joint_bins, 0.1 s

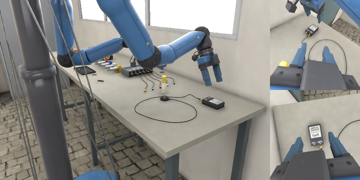R joints -6 26 80 -24 -104 85, 594 -248 123, 4 -40 -92, -100 -10 -1, 70. L joints -26 -11 121 30 -57 -33, 442 -63 188, 50 -71 -50, -82 -58 0, 45. Torso joints 745. Base. Camera -197 -911 477, 45 81 -37, 86 -50 -4

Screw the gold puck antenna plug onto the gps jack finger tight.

done
